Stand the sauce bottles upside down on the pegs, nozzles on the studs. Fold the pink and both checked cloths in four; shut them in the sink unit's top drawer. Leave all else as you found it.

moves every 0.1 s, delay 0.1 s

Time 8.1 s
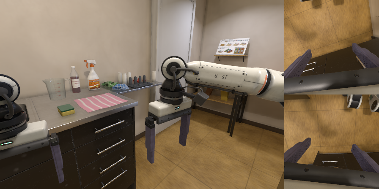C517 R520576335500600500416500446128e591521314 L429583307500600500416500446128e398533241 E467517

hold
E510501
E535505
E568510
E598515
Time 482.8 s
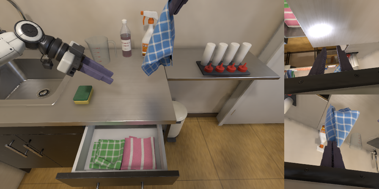C546 R523526364482573565404501473002e593511288 L469581350573567511485500599032e385546277 E500546

R501500499496510513500
R502500500496511513500
R501500500495511512500
R500500499495510512500e503500498
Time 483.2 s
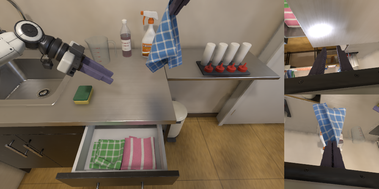C546 R523526364479574564402483487002e594513288 L469581350573567511485500599032e385546277 E500546

R500500499496510513500
R501499499496510513500
R501500500495510512500
R501500500495511512500
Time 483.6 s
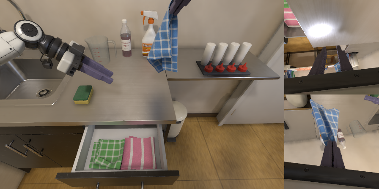C546 R524526363474574562407464504002e596514287 L469581350573567511485500599032e385546277 E500546

R501500499495511512500
R501500499494511512500
R501500499494510511500
R501500499494510511500
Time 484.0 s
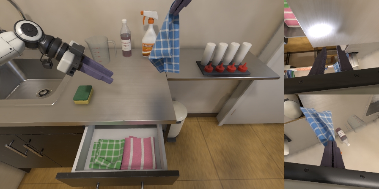C546 R524526363471574560417449523002e597515287 L469581350573567511485500599032e385546277 E500546

R501500499494511511500
R501500499493511511500
R501500499493511511500
R501500500494510511500
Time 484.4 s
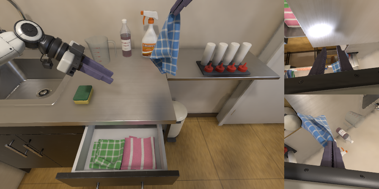C546 R525526363468575558434439544002e597516287 L469581350573567511485500599032e385546277 E500546

R501500500494510511500
R501500499493511511500
R501500499493511511500
R501500499494511511500
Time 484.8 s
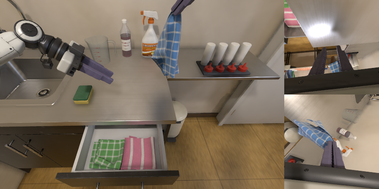C546 R525526362465575556451435558002e598518287 L469581350573567511485500599032e385546277 E500546

R501500500494511511500e504501498
R501500500494510511500
R501500499494508510500
R500500499495507508500
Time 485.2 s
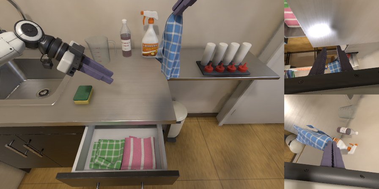C546 R525526362461574554472434570002e600519287 L469581350573567511485500599032e385546277 E500546

R500499500497506506500
R500500500498504504500
R500500500499502502500
hold
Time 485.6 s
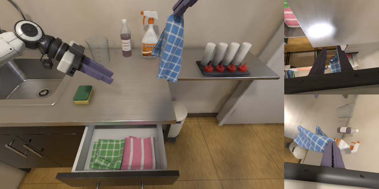C546 R525526362459574554481435574002e600520287 L469581350573567511485500599032e385546277 E500546

hold
hold
hold
hold
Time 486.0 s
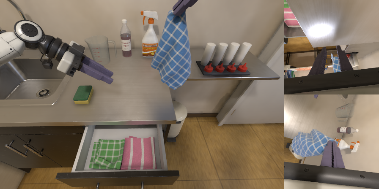C546 R525526362460574554481435574002e600520287 L469581350573567511485500599032e385546277 E500546

hold
hold
hold
hold
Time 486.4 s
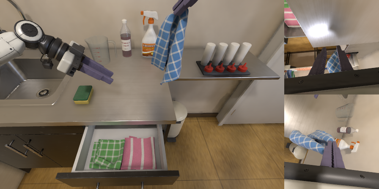C546 R525526362460574554481435574002e600520287 L469581350573567511485500599032e385546277 E500546

hold
hold
hold
hold
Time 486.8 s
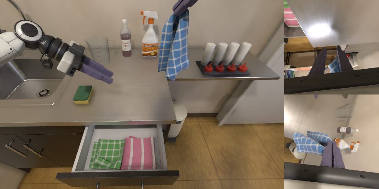C546 R525526362460574554481435574002e600520286 L469581350573567511485500599032e385546277 E500546

hold
hold
hold
hold
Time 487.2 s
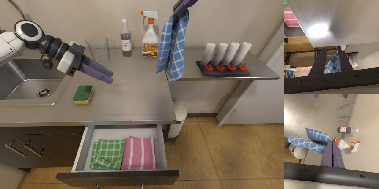C546 R525526362460574554481435574002e600520286 L469581350573567511485500599032e385546277 E500546

hold
hold
hold
hold
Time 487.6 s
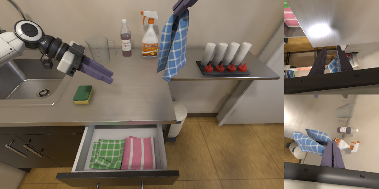C546 R525526362460574554481435574002e600520286 L469581350573567511485500599032e385546277 E500546

hold
hold
hold
hold
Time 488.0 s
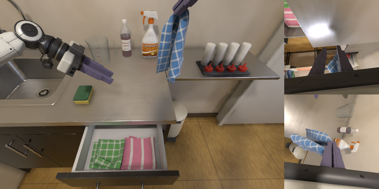C546 R525526362460574554481435574002e600520286 L469581350573567511485500599032e385546277 E500546

hold
hold
hold
hold
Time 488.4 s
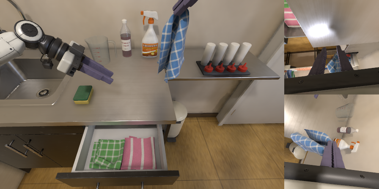C546 R525526362460574554481435574002e600520286 L469581350573567511485500599032e385546277 E500546

hold
hold
hold
hold
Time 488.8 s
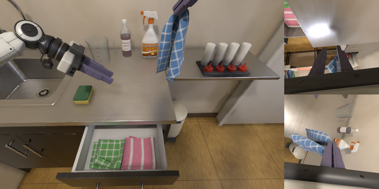C546 R525526362460574554481435574002e600520286 L469581350573567511485500599032e385546277 E500546

hold
hold
hold
hold
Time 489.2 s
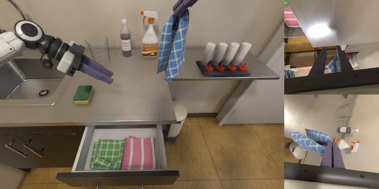C546 R525526362460574554481435574002e600520286 L469581350573567511485500599032e385546277 E500546

hold
hold
hold
hold
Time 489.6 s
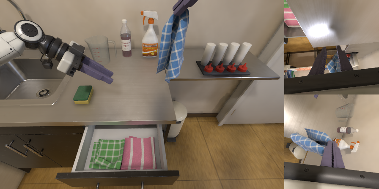C546 R525526362460574554481435574002e600520286 L469581350573567511485500599032e385546277 E500546

hold
hold
hold
hold
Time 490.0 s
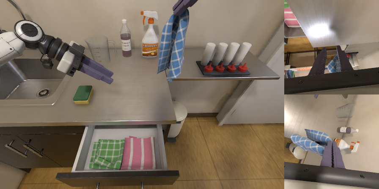C546 R525526362460574554481435574002e600520286 L469581350573567511485500599032e385546277 E500546

hold
hold
hold
hold
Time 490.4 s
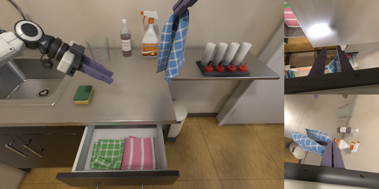C546 R525526362460574554481435574002e600520286 L469581350573567511485500599032e385546277 E500546

hold
hold
hold
hold
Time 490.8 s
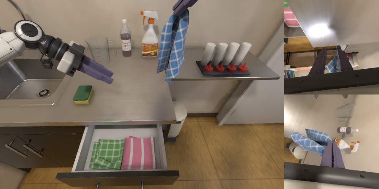C546 R525526362460574554481435574002e600520286 L469581350573567511485500599032e385546277 E500546

hold
hold
hold
hold
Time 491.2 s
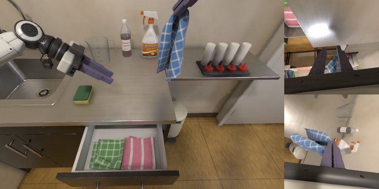C546 R525526362460574554481435574002e600520286 L469581350573567511485500599032e385546277 E500546

hold
hold
hold
hold
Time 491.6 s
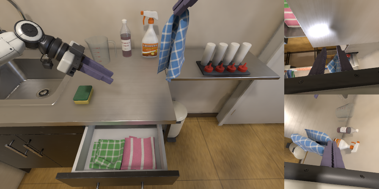C546 R525526362460574554481435574002e600520286 L469581350573567511485500599032e385546277 E500546

hold
hold
hold
hold
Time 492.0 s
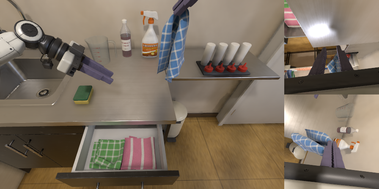C546 R525526362460574554481435574002e600520286 L469581350573567511485500599032e385546277 E500546

hold
hold
hold
hold
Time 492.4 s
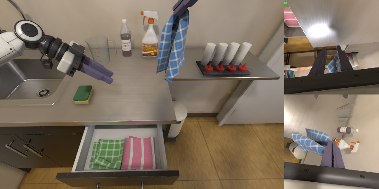C546 R525526362460574554481435574002e600520286 L469581350573567511485500599032e385546277 E500546

hold
hold
hold
hold
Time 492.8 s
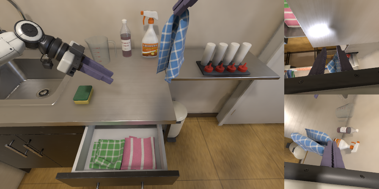C546 R525526362460574554481435574002e600520286 L469581350573567511485500599032e385546277 E500546

hold
hold
hold
hold
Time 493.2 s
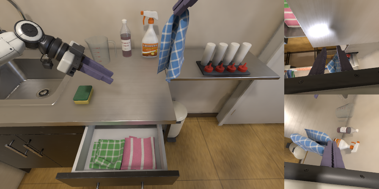C546 R525526362460574554481435574002e600520286 L469581350573567511485500599032e385546277 E500546

hold
hold
hold
hold
hold
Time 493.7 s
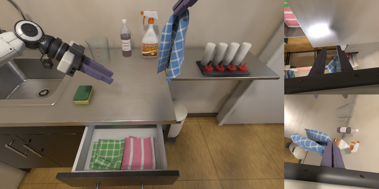C546 R525526362460574554481435574002e600520286 L469581350573567511485500599032e385546277 E500546

hold
hold
hold
hold
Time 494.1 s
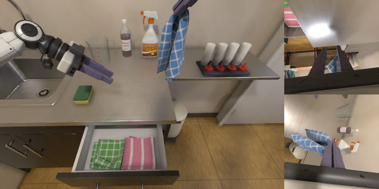C546 R525526362460574554481435574002e600520286 L469581350573567511485500599032e385546277 E500546

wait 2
L502500500500499499500
L505499500501498497500
L509498500501498495500
L513497501502497493500
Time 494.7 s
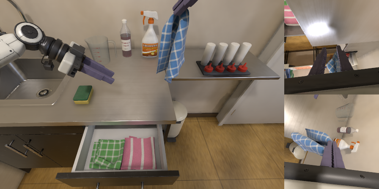C546 R525526362459574554481435574002e600520287 L471581350576564513483500599032e384547276 E500546

L518496501503496491500
L520496501503495490500
L522496501503494489500
L523495501503494488497
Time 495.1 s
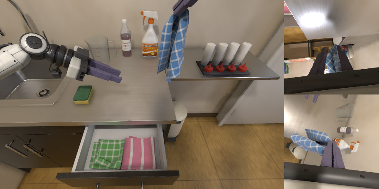C546 R525526362459574554481435574002e600520287 L480579350583551522476498597032e383552273 E500546

L522495501504494488500e498511494
L522494501504494488500
L521495501503494488500
L521495501503495489500
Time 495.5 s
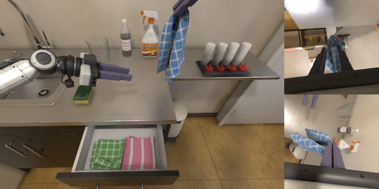C546 R525526362460574554481435574002e600520287 L491576351589533533466499594029e383558271 E500546

L521495501504495490500
L520495501503495490500
L519497502502496492500
L517499504502498495500
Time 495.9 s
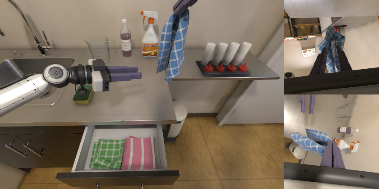C546 R525526362460574554481435574002e600520287 L500575352590520539460500592029e386564271 E500546

L516501505501499497500
L514502506
L513503505
L513502505e509498509
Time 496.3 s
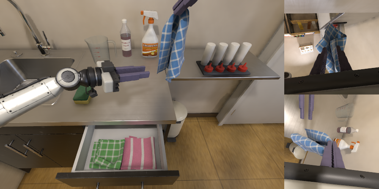C546 R525526362460574554481435574002e600520287 L505576354590518540459500591029e391566274 E500546

L511502505e508498508
L509502504e507500506
L506502503e505500504
L503501502e503500502
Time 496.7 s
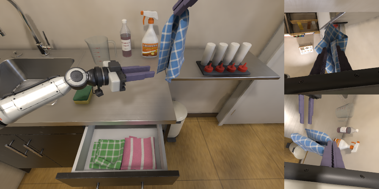C546 R525526362460574554481435574002e600520286 L509576355590518540459500591029e394566277 E500546

L501500501e501500501
hold
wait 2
L501500501
L503501502
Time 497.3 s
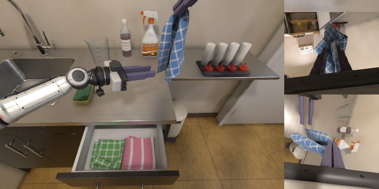C546 R525526362460574554481435574002e600520287 L510576356590518540459500591029e394566277 E500546

L505502502
L507502503
L508502504
L508503504
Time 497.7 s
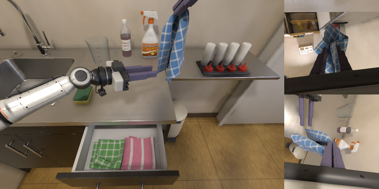C546 R525526362460574554481435574002e600520287 L512577357590518540459500591029e397567279 E500546

L509503504
L509503505
L508503505
L508502504
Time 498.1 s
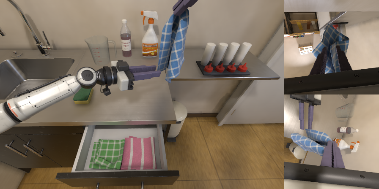C546 R525526362460574554481435574002e600520286 L517579359590518540459500591029e401568281 E500546

L507502504
L507502503500500500493
L505502503
hold
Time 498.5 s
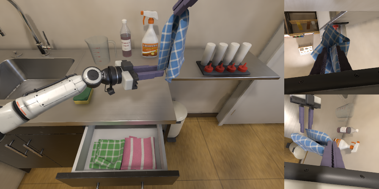C546 R525526362460574554481435574002e600520286 L519579361590518540459500591029e404569283 E500546

hold
L500500500500500500493
hold
hold
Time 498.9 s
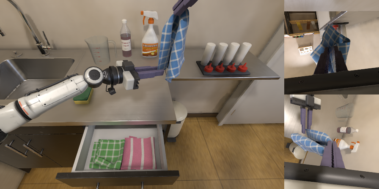C546 R525526362460574554481435574002e600520286 L520579361590518540459500591016e404569283 E500546

hold
hold
hold
L500500500500500500493
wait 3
L500500500500500500497
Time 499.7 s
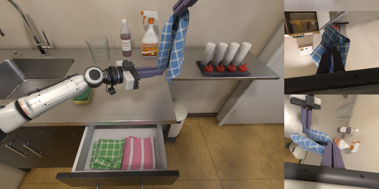C546 R525526362460574554481435574002e600520287 L520579361590518540459500591009e404569283 E500546

hold
L500500500500500500497
hold
hold
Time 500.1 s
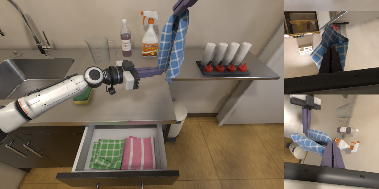C546 R525526362460574554481435574002e600520286 L520579361590518540459500591002e404569283 E500546

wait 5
L498500500e497495501
R500501500499501501500 L496499500500500502500e495491502
R500502501 L493498501501500504500e493487502
R500503501499500501500 L490497501501500506500e491483502
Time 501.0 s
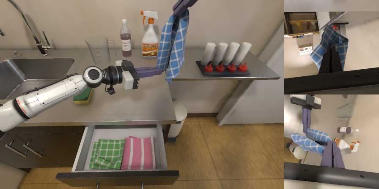C546 R525526362459574554482436574002e600520287 L519579361590519540459499591002e402565283 E500546

R499505502499500502500 L485496502501500508500e488478502
R499505502498500502500 L482496502501501510500
R499505502498501502500 L479495502501501511500
R498506502498501503500 L477494502501500512500
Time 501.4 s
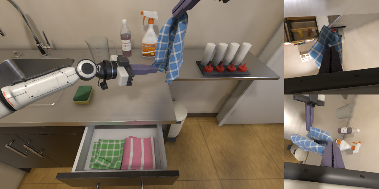C546 R525528363458574552483437576002e600522287 L512578362587530540460492592002e397555284 E500546

R498506502498500503500 L477494502502500513500
R499506503498500503500 L477494503502501513500
R499507503498501502500 L477493503501501512500
R498507503498501502500 L477492503501500512500e494477499
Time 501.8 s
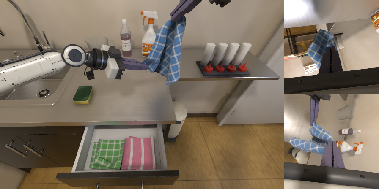C546 R524531364455574550487439578002e600524287 L501575363580545541463483591002e393545283 E500546

R496507503498500503500 L477492503501500513500e495476499
R496508503498500503500 L477490504501501513500e498479500
R496508503498501503500 L478489505501501513500e499481501
R496508503498501502500 L478488505502501513500e500480500
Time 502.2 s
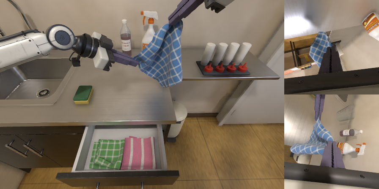C546 R523535365452573548489441580002e600527288 L491571364570558541468475591002e391536283 E500546

R495509504498501502500 L478488505502500513500
R495508504498500503500 L478487506502500513500
R495509504498500503500 L479488504501501513500
R495509504498501503500 L479488504501501513500
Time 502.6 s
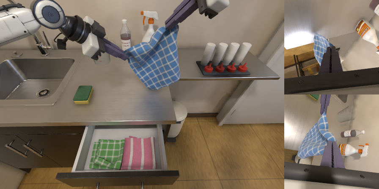C546 R521539367450573546492443582002e598528289 L481565366558570542474466591002e392528283 E500546

R494510504498501503500 L480489505502500513500
R494510504498501502500 L481490505502500512500
R494510504498500502500 L484490505501500511500
R493511504498500502500 L485490505501500511500
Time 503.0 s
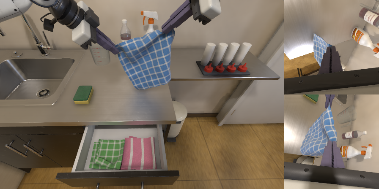C546 R518544369447573544495446584002e597531290 L472560369543579544483460590002e394522284 E500546

R494511504499501503500 L486491505501501511500
R494511504499501503500 L486491504502501511500
R493512504498500502500 L487491504502500511500e508484501
R493511505498500502500 L487492504501500511500
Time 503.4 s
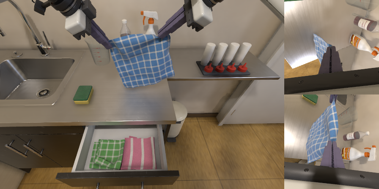C546 R515548371445572543498447585002e595534291 L466556370531584545490456589002e398516285 E500546

R493511504498501502500 L488492504501500510500
R495510504499501502500 L488492504501500509500
R495508503 L490493503501501508500
R496506502499500501500 L492494503501500506500
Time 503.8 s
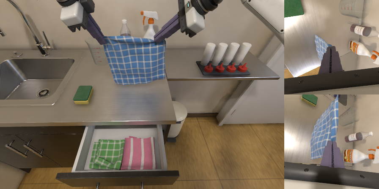C546 R512553373443571542500449586002e594537292 L461553372519587546496454589002e401512286 E500546

R498505502 L495497502501500504500
R499503501 L497498501501500503500
hold
hold
